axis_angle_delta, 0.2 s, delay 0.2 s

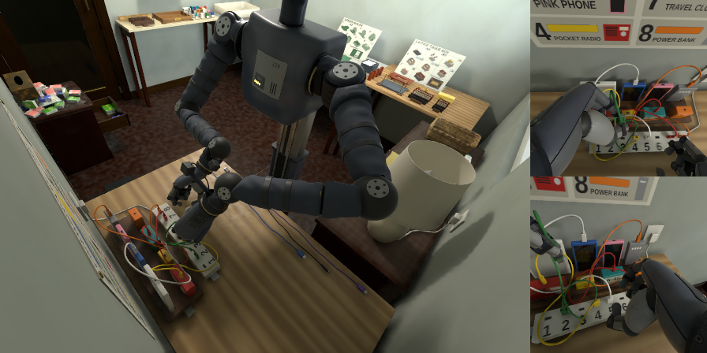R 474 26 164, 31 34 -89, 80 -60 4, 15, tips 17 26 106, 17 68 107, 6 44 74, -10 41 66, -21 39 60. L 543 111 233, -7 -58 -81, -93 -25 26, 0, tips 15 -35 124, 17 -54 126, 6 -45 63, -10 -43 56, -22 -42 51. Base. Camera 708 497 856, -56 -42 -72, -69 71 12

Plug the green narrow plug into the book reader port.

right position: 2.3 0.3 -0.6; rotation: -0.43 0.76 0.49 5.6; gripper: 1.5; thumb: 0.0 0.0 0.0; index: 0.0 0.0 0.0; middle: 0.0 0.0 0.0; little: 0.0 0.0 0.0
left position: 8.4 3.6 0.1; rotation: 0.36 -0.68 -0.64 15.4; gripper: 0.0; thumb: 0.3 -1.1 -0.3; index: 0.1 1.1 -0.5; middle: 0.0 0.0 0.0; ring: 0.0 0.1 0.1; little: 0.1 0.1 0.1
base: 0.0 0.0 0.0
